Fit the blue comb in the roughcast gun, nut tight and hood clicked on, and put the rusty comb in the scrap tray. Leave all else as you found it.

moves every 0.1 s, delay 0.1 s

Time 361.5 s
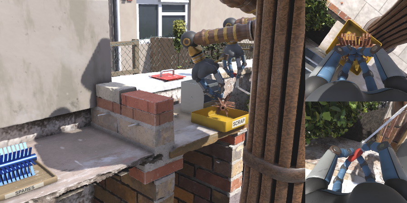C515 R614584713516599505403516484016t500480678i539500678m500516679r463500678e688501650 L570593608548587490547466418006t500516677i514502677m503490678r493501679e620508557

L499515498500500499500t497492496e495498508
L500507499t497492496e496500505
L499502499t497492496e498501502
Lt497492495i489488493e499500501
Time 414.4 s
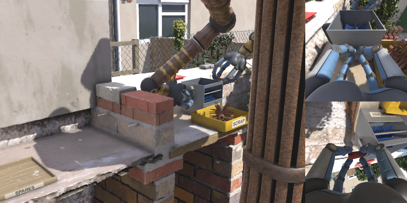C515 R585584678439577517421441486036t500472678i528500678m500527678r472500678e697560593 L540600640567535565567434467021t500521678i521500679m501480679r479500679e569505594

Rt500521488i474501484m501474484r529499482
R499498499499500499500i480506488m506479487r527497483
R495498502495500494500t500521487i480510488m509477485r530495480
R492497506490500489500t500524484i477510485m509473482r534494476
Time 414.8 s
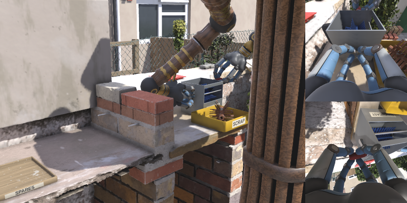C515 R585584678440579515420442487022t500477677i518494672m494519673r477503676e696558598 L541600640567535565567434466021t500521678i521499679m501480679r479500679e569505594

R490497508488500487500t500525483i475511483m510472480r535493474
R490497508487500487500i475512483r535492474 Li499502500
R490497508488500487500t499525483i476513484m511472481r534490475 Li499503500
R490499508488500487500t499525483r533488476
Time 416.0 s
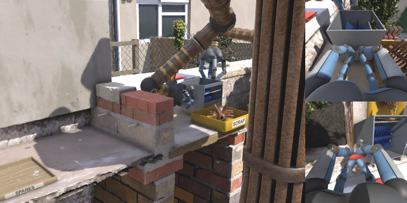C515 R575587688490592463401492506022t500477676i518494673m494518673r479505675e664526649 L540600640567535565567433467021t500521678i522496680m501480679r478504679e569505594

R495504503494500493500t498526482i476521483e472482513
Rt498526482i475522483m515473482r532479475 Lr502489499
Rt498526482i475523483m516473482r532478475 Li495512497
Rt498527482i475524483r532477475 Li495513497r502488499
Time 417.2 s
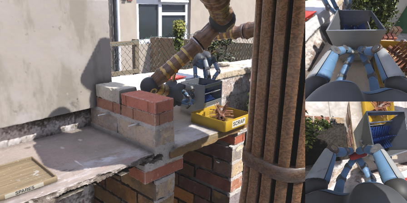C515 R572589691511581443402517505022t500476676i519493673m496518673r481505674e637512658 L540600640568536565566432468021t500521678i523493680m501480679r479508679e569505594

Rt498528480i473527480m518474482 Li492520495r503475498
R502503497502500500500t498527481r529475477 Li492521495r504475498
R504501495506500504500t497527481m519474482 Lr504477498
R507498493510500509500t497528480 Li491522495r504476498
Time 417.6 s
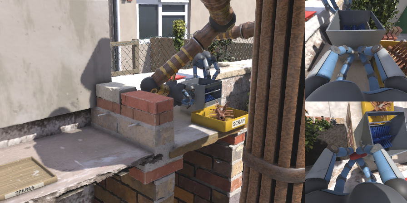C515 R572589691510583445401515505022t500476676i519493673m497518673r481505673e642512658 L540600640568535565566432468021t500521678i522493679m501480679r479507679e569504594

R509497491512500513500t497528480 Li491523494r504475497
R510497491513500513500t497528480m520474482 Li492524494r504475497
R507499493509501509500t497528480 Li492524494r505474496
Rt498524484i473520482m512475484r528482480 Lt500502501i494524494m499498500r503475496
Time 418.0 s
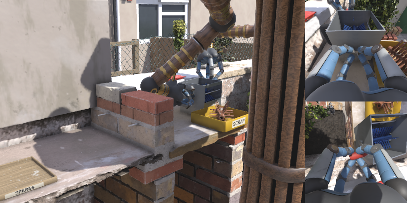C515 R575586688494592460400496506022t500476676i520493673m497518673r481505673e663517653 L541600640567535565566433468021t500521678i521498679m501480679r478502680e569504594

Rt499511494i488510494m507490495r512492493
Rt500499500i499500500m499500500r499500500 Lt500502500i495523494r503476495
Rt500499500i501501500m500501500 Li495523494m500499500
Rt500499499i501502499m500502500r497499500 Li495523495
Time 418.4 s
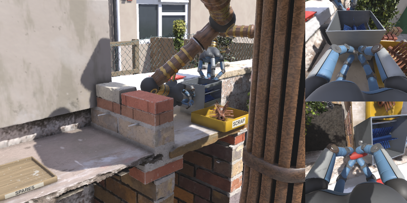C515 R575586688492592461400494507024t500475677i521491674m497518673r482506673e664517653 L541600640568535565566432468025t500522679i521499678m500478679r478501679e569504594

Rt500499499i499504499m500503500r496500501
Rt500497500i499504499m500505501r495500501 Li497519497r502479496
Rt500497500i497505498 Li498517498
Li499517499r502482497
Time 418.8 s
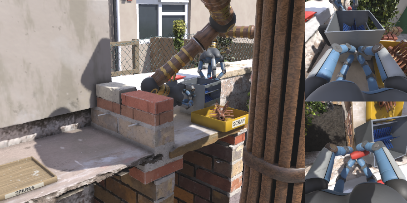C515 R575587688493592461400495507029t500472676i527486675m497521673r478506674e664517653 L541600640567535565566433468025t500522678i519505676m500478679r478496678e569505594

Ri495507497m500501500 Li500516498r504483496
Ri495508497 Li499515498
R500495501i495509498 L499499498i498508498r505488497
R501488504i496509498e497491505 L496498496501500501500i498499499r506495497
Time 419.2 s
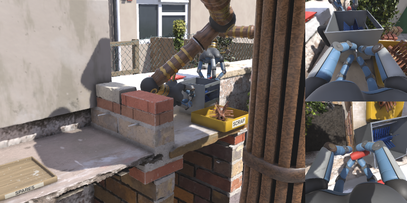C515 R575587688492592461400495507034t500470676i525491673m497523674r476506674e663517653 L540600640567535565567433467025t500523679i522520677m500478679r477481677e569505594

R502480507i500503501m500501500r498499500e498486506 L494493492499499502500i501487502r501512502
R502474508i502501502e497485507 L492486489498499503500i501486502r498517503
R500472505505498500500i503498502 L492479488496498505500i500487502r497516503e509481502
R497474500511497500500t500498501i505500503m502505502r496498502 L493474489494497506500i501492501r498509501
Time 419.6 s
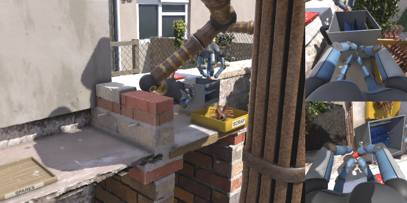C515 R575578692493592462400495506034t500470677i524496674m497524674r474505674e664510656 L537596636565539565570435470025t500523679i522507678m500478679r479494678e572500594

R495476497515497500500t500497502i507503504m502507504r494497504 L494475490494497506500i501495500
R492479494517496500500t500496502i507504504m502508504r493497504 L495481492495498505500t500502500i502497500m500498500r498501500
R486481495516496500500i505503502r495497502 L495483494495499504500t500507500i508499500m500492500r493501500
R479484497514497499500i504502501m501504501r497498501 L494483493495500504500t500512500i513499500m500487500r487500500
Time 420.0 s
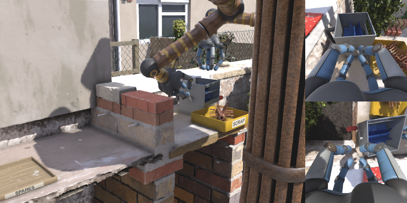C515 R572568692494599484400494499045t500467678i532498678m499532678r468502678e669505656 L535587633558551564576439478028t500524679i523500679m500477679r477500679e579491593

R467489502509499499500m501502501r498499501 L491476491494500506500t500516500i517500500m500483500r483500500
R457494507504501499500e459490512 L488468488491500508500t500507500i505500500m500495500r494500500e517477496
R451497510502502498500t500499500e449489512 L488463486490500509500t500501500i502500500m500498500r498500500e519474494
R449497510502502498500t500501500i499500500m500499500r501500500e445490510 L488463486490501509500t500503500i504500500m500495500r496500500e517469493
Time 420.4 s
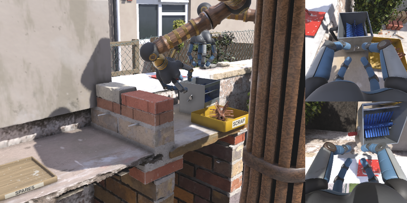C515 R559564694496600495400496498048t500466679i534500679m500534679r466500679e659502659 L531577629553561558581444484056t500538679i537500679m500463679r463500679e584484592

R448497509502502499500t500503499i496500498m500495498r505500498e445491506 L488463486490501510500t500510500i511500500m500489500r489500500e513464494
R448497510503502499500t500501500i499500500m500499500r501500500 L489463486490500509500t500515500i516500500m500484500r484500500e510456494
R449496510503502499500t500504499i494500498m500494498r506500498 L491469488491500508500t500517500i518500500m500482500r482500500e506463494
R449497510503502499500t500500501i502500501m500501501r499500501 L492478491493500506500t500517500i518500500m500482500r482500500e505478495
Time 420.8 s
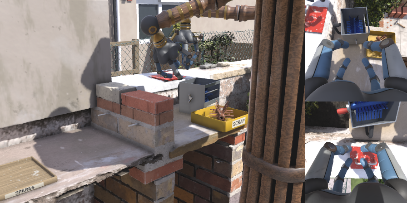C515 R536564699499600497400499501044t500468678i532500678m500532678r468500678e634497663 L525561623543576548589455492073t500547679i546500679m500454679r454500679e591468589

R458498508i501500501 L495487495496500503500t500517500i518500500m500482500r482500500e505493497
R469499505502501500500 Lt500517500i518500500m500482500r482500500e500500500
R484499503t500499500 Lt500517500i519500500m500481500r481500500
R495498500 Lt500517500i519500500m500481500r481500500
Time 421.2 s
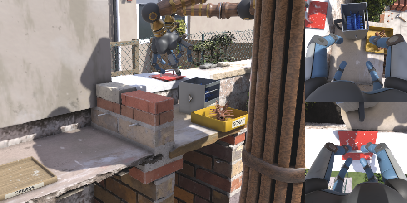C515 R518563703501600499400501503044t500468679i533500679m500532679r468500679e613492660 L523555620539582542591459495117t500569679i568500679m500432679r432500679e594462587

Lt500517500i518500500m500482500r482500500
R501499498501500500500 Lt500517500i518500500m500482500r482500500
Lt500516500i518500500m500482499r482500500
Lt500514500i515500500m500485499r485500500
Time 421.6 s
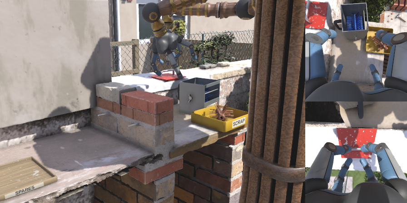C515 R517563703500600501400500503045t500467679i533500679m500532679r468500679e612492660 L523555620539582542591459495169t500594679i594500679m500406680r406500679e593462587

R499499499 Lt500509500
hold
hold
hold
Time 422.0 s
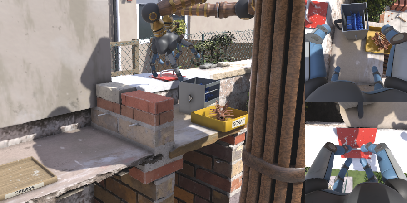C515 R516563703500600501400500503045t500467679i533500679m500532679r468500679e611492660 L523555620539582542591459495192t500606679i606500679m500394679r394500679e593462587

R500506498t500503500i497500500m500498500r502500500
R500514498t500503499i497500499m500497499r504500499
R499521498t500506498i492500497m500492497r509500497
R499524498t500501500i499500500m500499500r501500500
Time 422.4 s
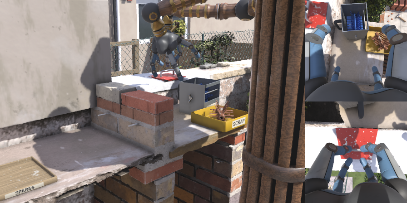C515 R516566703500600501400500503042t500469679i531500679m500531679r469500679e611494659 L523555620539582542591459495192t500606679i606500679m500394679r394500679e593462587

R500523498t500503499i496500499m500496499r504500499
R501519499t500498501i502500502m500503502r497500502
R500512499
R499508498r497500501
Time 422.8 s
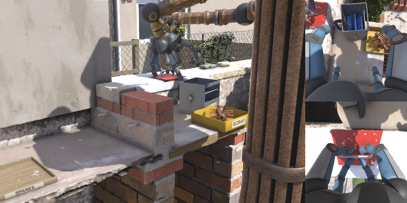C515 R516576704501600501400501503035t500472678i528500678m500527678r473500678e610499658 L523555620539582542591459495192t500606679i606500679m500394679r394500679e593462587

hold
R500500498500499500500
Rt500502500i497500500m500497500r503500500
Rt500504500i495500500m500495500r505500500
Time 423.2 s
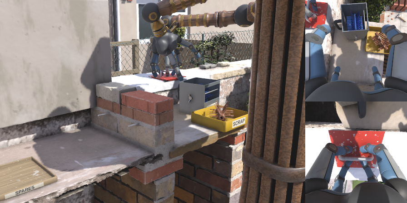C515 R516579703500600500400500502040t500470679i529500679m500530679r471500679e610501658 L523555620539582542591459495192t500606679i606500679m500394679r394500679e593462587

Rt500505500i495500500m500495500r505500500
Rt500504500i494500500m500494500r505500500
Rt500504500i494500500m500494500r505500500
Rt500504500i494500500m500494500r505500500
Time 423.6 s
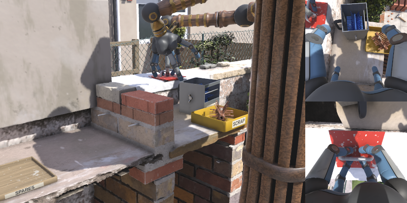C515 R516579703500600500400500502028t500476679i523500679m500524679r476500679e610501658 L523555620539582542591459495192t500606679i606500679m500394679r394500679e593462587

Rt500504501i494500500m500494500r506500500
Rt500505500i494500499m500494499r506500499
Rt500505500i494500500m500494500r506500500
Rt500506500i494500500m500494500r506500500
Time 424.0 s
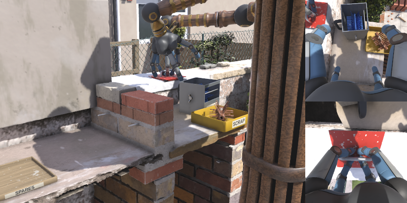C515 R516579703500600500400500502016t500481679i516500679m500517679r483500679e610501658 L523555620539582542591459495192t500606679i606500679m500394679r394500679e593462587

Rt500505500i494500500m500495500r505500500
Rt500505499i493500499m500494499r506500499
Rt500506499i493500499m500493499r506500499
Rr506500499
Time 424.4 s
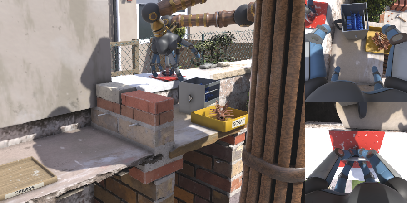C515 R516579703500600500400500502006t500486679i511500680m500512680r487500680e610501658 L523555620539582542591459495192t500606679i606500679m500394679r394500679e593462587

Rt500506499r506500499
Rt500504498i493500497m500493497r505500497
Rt500507496i487500494m500488494r511500494
Rt500511493i482500490m500483490r516500490
Rt500512493i481500489m500481489r517500490
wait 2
